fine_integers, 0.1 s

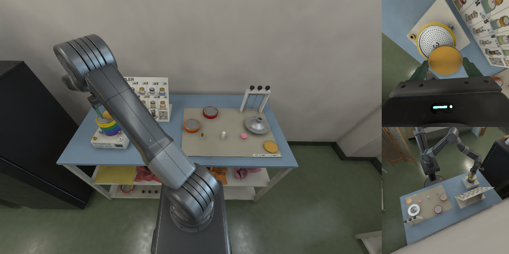R 518 462 984, 0 0 -100, 81 -59 0, 86. Base. Head 1 49. Camera -91 4 1571, 65 1 -76, 2 -100 0
51840,46203,98438,27989,14185,-57,8609,0,0,0,180,8593

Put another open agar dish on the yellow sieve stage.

52181,50038,97501,28009,14283,-10,8115,1,3,1,159,8593
